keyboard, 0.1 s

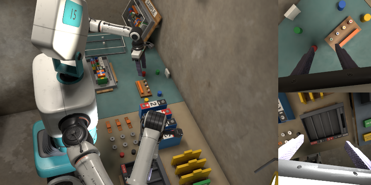R 87 920 471, 0 100 0, -12 0 -99, 128. L 80 1100 1166, 19 98 -7, -33 -1 -95, 65. Base. Camera 1187, 4 75 66, 100 -6 0

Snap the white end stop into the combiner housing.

L> d24 f2 w6 q5
